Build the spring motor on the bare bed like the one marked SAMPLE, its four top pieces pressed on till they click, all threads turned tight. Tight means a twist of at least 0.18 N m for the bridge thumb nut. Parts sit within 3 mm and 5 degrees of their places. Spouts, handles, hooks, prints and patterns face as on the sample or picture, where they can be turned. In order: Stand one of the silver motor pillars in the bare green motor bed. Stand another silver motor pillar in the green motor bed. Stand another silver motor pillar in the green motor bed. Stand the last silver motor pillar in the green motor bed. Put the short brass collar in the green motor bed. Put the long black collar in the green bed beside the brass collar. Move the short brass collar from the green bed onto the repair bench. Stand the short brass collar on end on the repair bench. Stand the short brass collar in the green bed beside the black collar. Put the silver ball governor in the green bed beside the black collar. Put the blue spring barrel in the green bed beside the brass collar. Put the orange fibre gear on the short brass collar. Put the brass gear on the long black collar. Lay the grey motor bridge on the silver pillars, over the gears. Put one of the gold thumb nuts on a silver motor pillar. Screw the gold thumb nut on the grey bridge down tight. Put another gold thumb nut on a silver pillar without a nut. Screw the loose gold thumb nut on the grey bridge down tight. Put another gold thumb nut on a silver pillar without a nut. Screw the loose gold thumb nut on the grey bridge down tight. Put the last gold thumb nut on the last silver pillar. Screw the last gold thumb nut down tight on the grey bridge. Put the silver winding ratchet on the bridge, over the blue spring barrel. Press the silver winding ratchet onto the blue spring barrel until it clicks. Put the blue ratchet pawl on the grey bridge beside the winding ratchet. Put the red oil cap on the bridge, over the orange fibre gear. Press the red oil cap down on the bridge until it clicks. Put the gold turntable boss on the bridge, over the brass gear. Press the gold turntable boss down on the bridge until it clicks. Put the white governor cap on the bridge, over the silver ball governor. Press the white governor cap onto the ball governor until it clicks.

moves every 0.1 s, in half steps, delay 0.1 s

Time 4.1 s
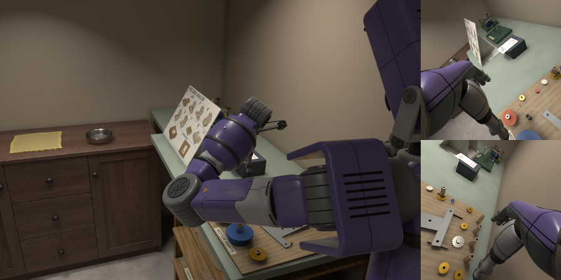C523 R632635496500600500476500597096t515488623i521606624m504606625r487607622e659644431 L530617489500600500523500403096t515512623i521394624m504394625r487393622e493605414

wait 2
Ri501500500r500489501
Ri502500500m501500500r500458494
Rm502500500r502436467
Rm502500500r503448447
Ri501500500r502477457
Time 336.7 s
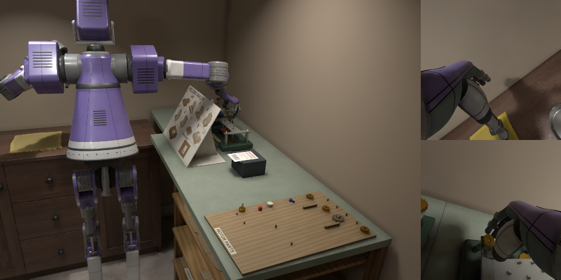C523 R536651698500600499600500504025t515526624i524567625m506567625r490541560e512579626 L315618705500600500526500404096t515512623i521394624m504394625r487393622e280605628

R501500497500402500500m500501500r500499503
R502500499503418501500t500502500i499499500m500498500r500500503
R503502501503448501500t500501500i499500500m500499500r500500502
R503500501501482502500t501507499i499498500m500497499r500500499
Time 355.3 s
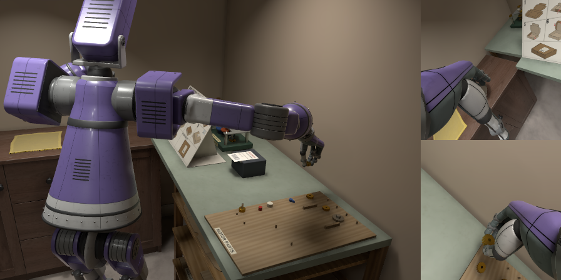C523 R598643552500600500583500556018t514529624i524563625m506562626r490543556e543576469 L389617625500600500489500401096t515512623i521394624m504394625r487393622e331604565

B543524536
B532518527
R501500494 B519511516
B509504508
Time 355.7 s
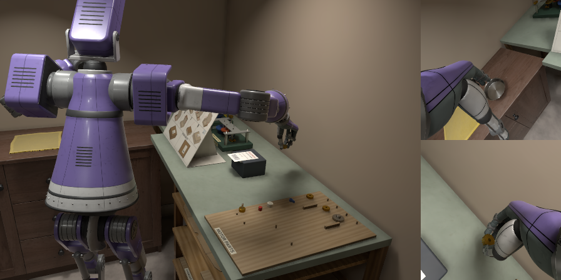C523 R584643586500600499577500563018t514529624i524563625m506562626r490543556e537576501 L369618639500600500499500400096t515512623i521394624m504394625r487393622e316604574

B513504511
B527508521
B543514533
B554518540
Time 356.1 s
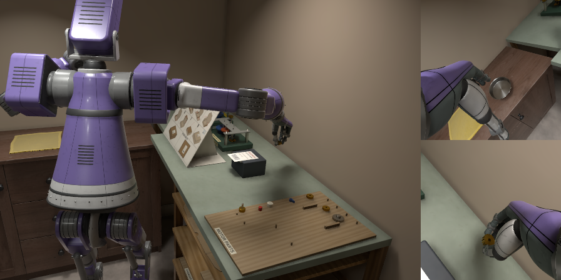C523 R580644598500600501575500566018t514529624i524563625m506562626r490543556e535576512 L363616642500600501503501400096t515512623i521394624m504394625r487393622e312604577

B557519542
B553518540
B544515535
B531511525
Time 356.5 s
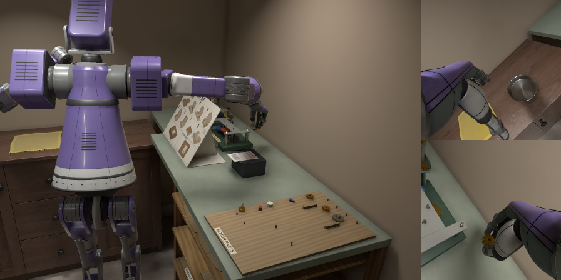C523 R560644641500600500566500575018t514529624i524563625m506562626r490543556e527576548 L339617660500600500515500401096t515512623i521394624m504394625r487393622e297604587

Rt503514496 B516505512
hold
hold
hold
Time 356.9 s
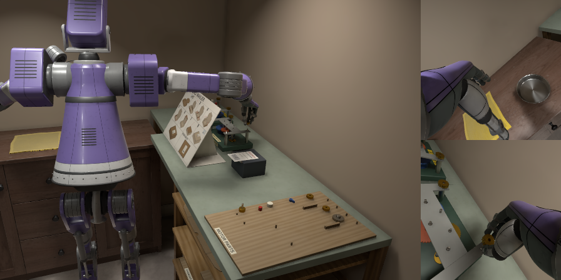C523 R554644652500600499564500577018t515529624i524563625m506562626r490543556e522576563 L332617664500600500518500402096t515512623i521394624m504394625r487393622e291604590

hold
hold
hold
hold
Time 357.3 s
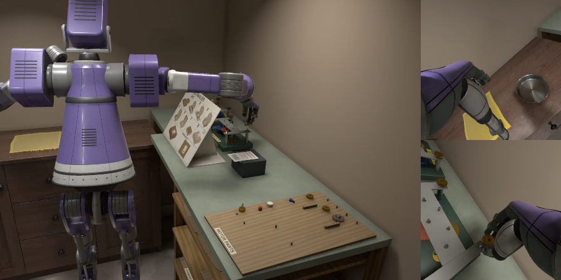C523 R554644652500600500564500577018t515529624i524563625m506561626r490543556e523576562 L333617663500600500518500402096t515512623i521394624m504394625r487393622e292604590

R499510498
R496520498
R497520499
R500512500
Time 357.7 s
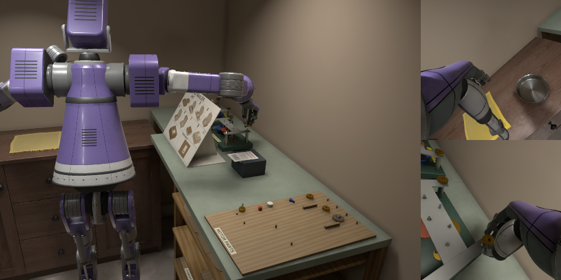C523 R554646651500600500564500577018t515529624i524563625m506561626r490543556e523576562 L333617663500600500518500402096t515512623i521394624m504394625r487393622e292604590

hold
hold
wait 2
R501502502
R501502502502500499500
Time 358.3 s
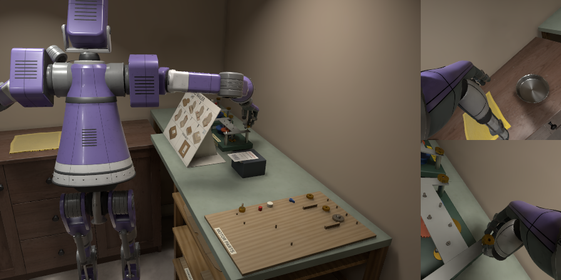C523 R554647651500600500564500577018t515529624i524563625m506561626r490543556e523576563 L333617663500600500518500402096t515512623i521394624m504394625r487393622e292604590

R499506503
R499510503
R500512500
R502512499
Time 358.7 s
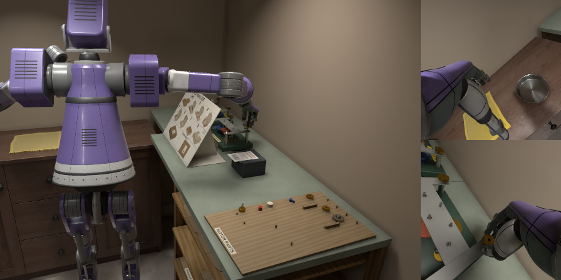C523 R554649652501600501564499577018t515529624i524563625m506561626r490543556e523576563 L333617663500600500518500402096t515512623i521394624m504394625r487393622e292604590

R501514497t500514496
R502498499
hold
hold
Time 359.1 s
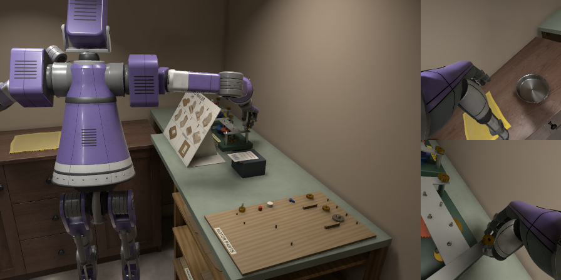C523 R554649652501600501564499577018t514529624i524563625m506561625r490543556e523576564 L333617663500600500518500402096t515512623i521394624m504394625r487393622e292604590

hold
hold
hold
R499500498502500499500
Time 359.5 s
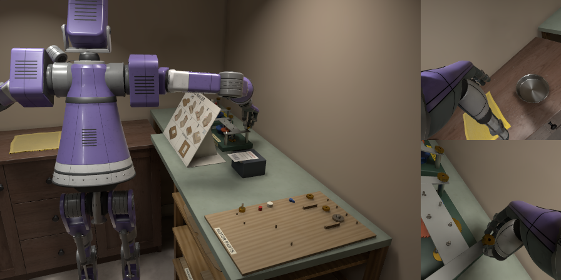C523 R554649652501600501564499577018t514529624i524563625m506561626r490543556e523576564 L333617663500600500518500402096t515512623i521394624m504394625r487393622e292604590

R501498497504500500500
R501498497506500501500
R499498498
R499502498
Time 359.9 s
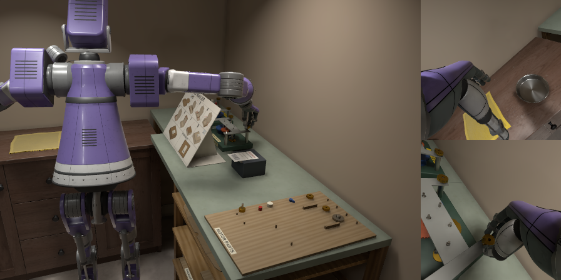C523 R554648652500600503564497577018t514529624i524563625m506562626r490543556e523576562 L333617663500600500518500402096t515512623i521394624m504394625r487393622e292604590

R500508500
R500512500
R500512500
R500512500t502514496
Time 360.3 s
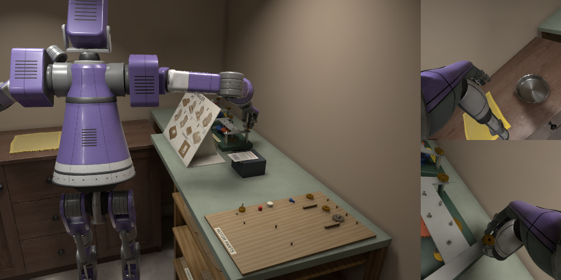C523 R554650651500600503564497577018t514529624i524563625m506562626r490543556e523576563 L333617663500600500518500402096t515512623i521394624m504394625r487393622e292604590

R500510500
hold
R500500500
hold
hold
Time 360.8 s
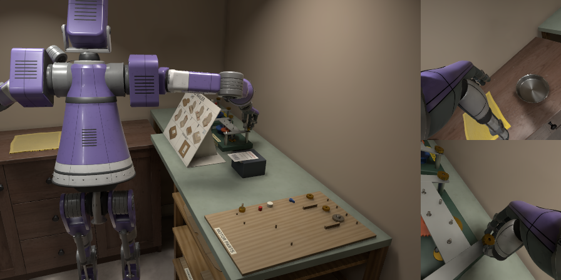C523 R554651652500600503564497577018t514530624i524563625m506562626r490543556e523576563 L333617663500600500518500402096t515512623i521394624m504394625r487393622e292604590

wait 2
Rt503513497i499492497m500493497
R497500499498512501500t502508498i499495498m500496498
R497500499499544503500t500501500i500499500m500499500
R496502500499576503500t500499500i499500500m499500500
R497500502498598501500m500499500
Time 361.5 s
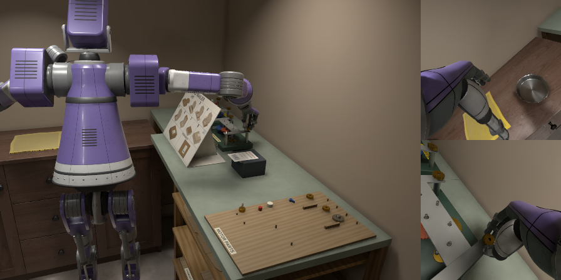C523 R554651651500600503573498569019t514529624i524564625m507563626r490543556e523576564 L333617663500600500518500402096t515512623i521394624m504394625r487393622e292604590

R497500502497608502500i500499500
R498502501497608502500i500499500m500498499
R498502501498612501500t501501500
R498500501498610501500m500497499
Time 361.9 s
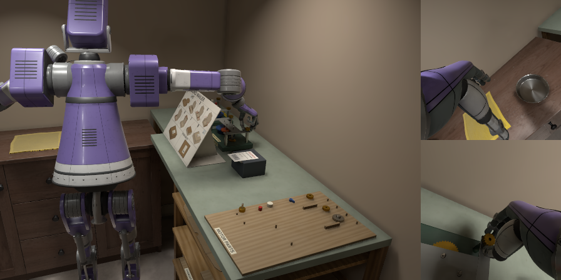C523 R554651652499600502599500513021t513528624i524565626m507565627r490543556e521576579 L333617663500600500518500402096t515512623i521394624m504394625r487393622e292604590

R498500501498608501500t501502500i500499500m500496499
R497500502498598501500e457508602
R497500502498574501500t500498500i500502500m500501499
R499498503500542500500t500497499i499503499
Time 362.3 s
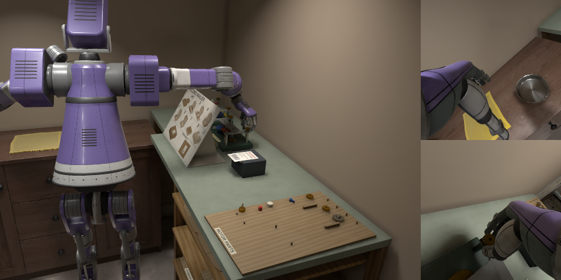C523 R554652652500600501577501436021t514528624i524565626m506563626r490543556e514578599 L333617663500600500518500402096t515512623i521394624m504394625r487393622e292604590

Rt500497499i499503499m500501498
Rt500499500
R498498501499488498500i500501500
R500498500499458498500t500501500
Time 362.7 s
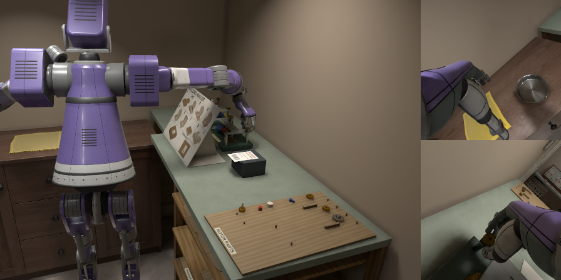C523 R554651652500600502564501423026t514525623i523568625m507566625r490543556e511579605 L333617663500600500518500402096t515512623i521394624m504394625r487393622e292604590

R502500499500426500500m500500501
R501500497500402500500
R499500498500390500500
R499500498502386499500
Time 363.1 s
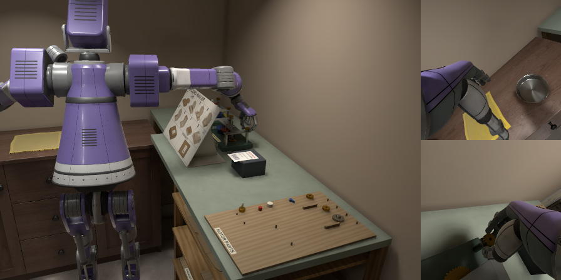C523 R554651652500600501591500459026t514526624i523568625m507566625r490543556e517577592 L333617663500600500518500402096t515512623i521394624m504394625r487393622e292604590

R499500498502384499500
R499500498502386499500e514500405
R501500497500386500500m500501500r500500501
R500500500500398500500
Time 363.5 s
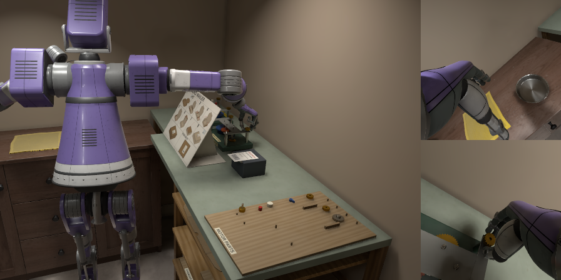C523 R554651651500600501593500537026t514526624i523568625m506566626r490543556e522576571 L333617663500600500518500402096t515512623i521394624m504394625r487393622e292604590

R502500499502422499500t501502501i500497500m500498499r500497510
R503500501502454499500t501503501i500496500m500498499
R502500499500494500500e499508491
R500500500498542501500t501502499i500500499m500498499e500514507
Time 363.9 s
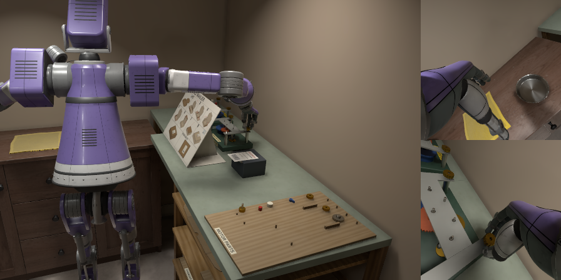C523 R554651651500600501558499581024t514528624i524566625m506567625r490540563e523575564 L333617663500600500518500402096t515512623i521394624m504394625r487393622e292604590

R498500501501580502500t501507498i499497499m500495499r500501498
R499500503500604500500t502513496i499494498m499492497r500500497
R501500502500612500500t502513496i499493499m499491497
R500500500500614500500t501513496i499493498m499490496r500500497
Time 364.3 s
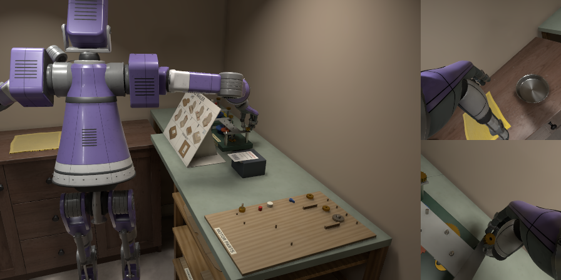C523 R554651652499600501588500547019t515531623i523565625m507566625r490540564e522577569 L333617663500600500518500402096t515512623i521394624m504394625r487393622e292604590

R500500500498614501500m500491497r500500497
R500500500498614501500m500491497
R500500500498610501500t500514496r500500497
R499500498497602499500
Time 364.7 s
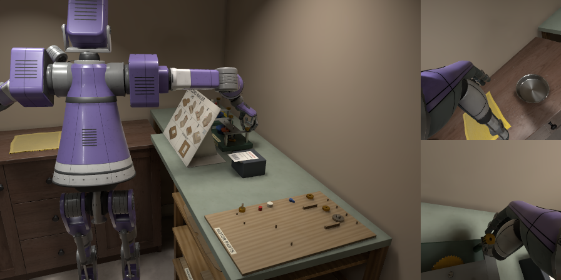C523 R554651652499600502598501478018t515531624i523564624m506565625r490540561e518577589 L333617663500600500518500402096t515512623i521394624m504394625r487393622e292604590

R497500499498578501500t500509498i500497500m500495499r500500499
R497500499500544500500t500502500i500499500m500499500r500500501
R499500498500504500500t500499500i500501500m500501500r500500502
R499500498499460498500t500498500
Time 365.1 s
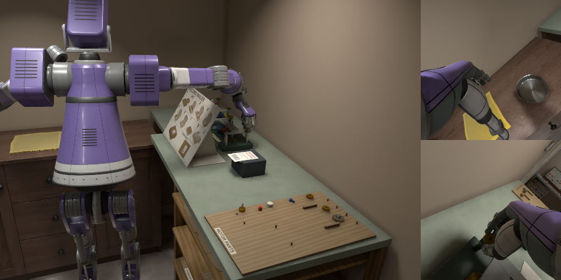C523 R554651652500600501563501423019t515530624i524565625m507565626r490540559e511579605 L333617663500600500518500402096t515512623i521394624m504394625r487393622e292604590

R501500497500422500500m500501499
R501500497500398500500
R500498500502386499500
R498500501502384499500e529496391
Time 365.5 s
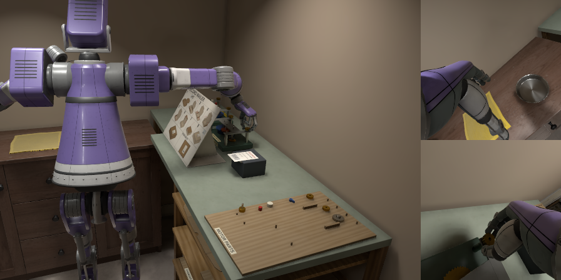C523 R554651652500600501591500458023t516528624i524566625m507566625r490540560e517577592 L333617663500600500518500402096t515512623i521394624m504394625r487393622e292604590

R499500498502386499500e523502392
R499500498500386500500
R500498500502388499500e507506416
R500498500502398499500
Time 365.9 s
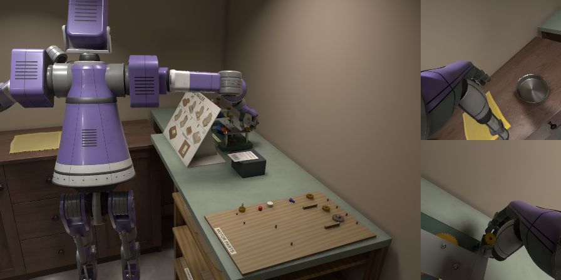C523 R554652651500600500593500538024t516528624i524567625m507567625r490540560e522577571 L333617663500600500518500402096t515512623i521394624m504394625r487393622e292605591

R502500499503420501500i500501500m500501500r500500506
R503502498500454500500t500505499i500499500m500498500r500500505
R503498501501496502500t500511497i499496499m500495498r500501501
R498500501501542502500t501516496i499492499m499492498r500500497e500506512
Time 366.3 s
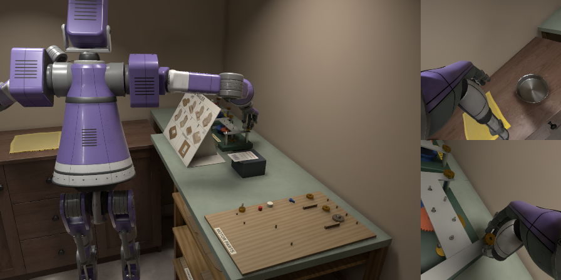C523 R554651651500600501558500581023t516529624i524567625m507568625r490540565e523577563 L333617663500600500518500402096t515512623i521394624m504394625r487393622e292604590

R498500501500578500500i499493498r500500497
R499498503500602500500i499493498r500500497
R501498502500614500500i499492498m500493498r500500497
R501500502500616500500
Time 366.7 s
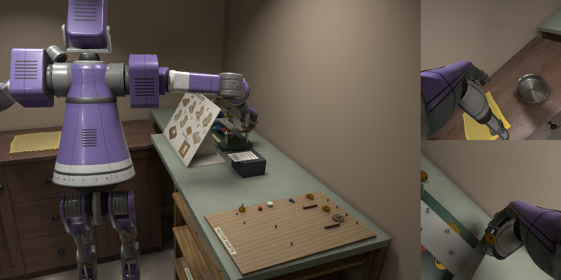C523 R553651651499600501588500548019t515532624i524566625m506566625r490540562e522577569 L333617663500600500518500402096t515512623i521394624m504394625r487393622e292604590

R501500502500618500500t503514496r500501497
R501500502498618501500
R501500502498614501500e460498614
R500500500498604501500t502515495m500495498r500501498
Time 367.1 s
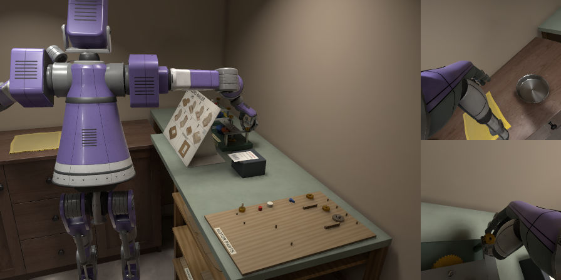C523 R554651652499600502595501470019t515531624i524565625m506565625r490541558e519577588 L333617663500600500518500402096t515512623i521394624m504394625r487393622e292604590

R500498500498582501500t501509497i499496499m500497499r500501499
R500500500497546499500t500502500i500499500m500499500r500500501
R500500500497504499500t500499500i500501500m500501500r500499501
R499500498500458500500t500499500i500502500m500501500
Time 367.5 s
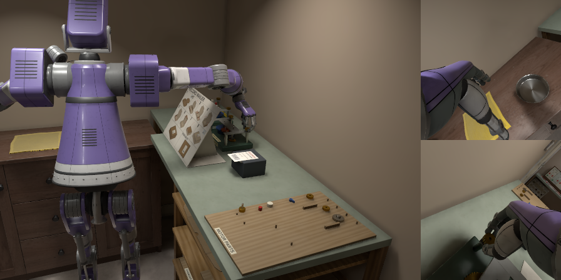C523 R554651652500600501563501423020t515530624i524565625m506565625r490542557e511578605 L333617663500600500518500402096t515512623i521394624m504394625r487393622e292604590

R501500497500424500500t500499500m500502500
R501500497502400499500t500499500
R499500498502388499500m500501500
R499500498502384499500i500499500m500499500
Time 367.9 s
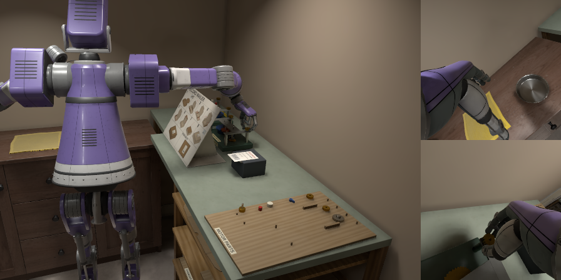C523 R554651652500600501591500458023t515528624i524567625m506567625r490541557e517577593 L333617663500600500518500402096t515512623i521394624m504394625r487393622e292604590

R499498498500384500500e523506392
R502500499500384500500t500498500m500499500r500499503
R502500499502386499500m500501500e507508416
R500498500502398499500t500499500
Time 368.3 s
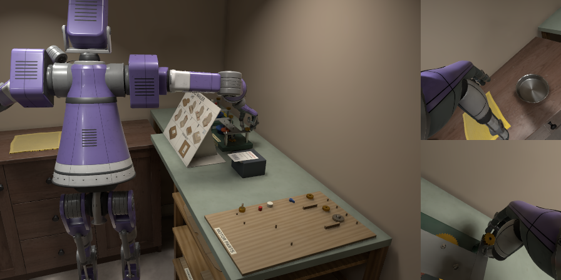C523 R554652651500600500593500538024t515528624i524567625m506567625r490541558e522577571 L333618663500600499518499402096t515512623i521394624m504394625r487393622e292605590

R502500499502418499500t500503500i500497500m500497500r500500506
R502502499502454499500t500504500i500498500m500498500
Rt501510498i499495499m500495499r500500502
Rt501514496i499493498m500494498r500500497
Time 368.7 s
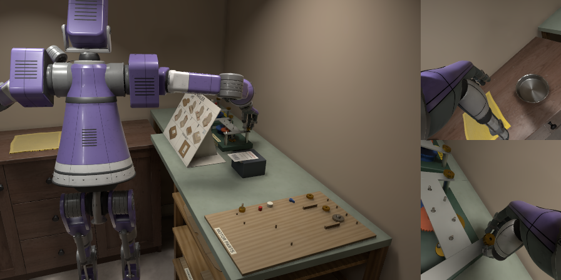C523 R554651651500600501558499582022t515529624i524566626m506566625r490540564e523577563 L333617663500600500518500402096t515512623i521394624m504394625r487393622e292604590

R500500500500500500500t501514495i499492497m500493497r500500497
Rt501515496i499491498m500491497r500500497
Rt501510498i499493499m500494498r500500497
R500498500500512500500t501509498i499494499
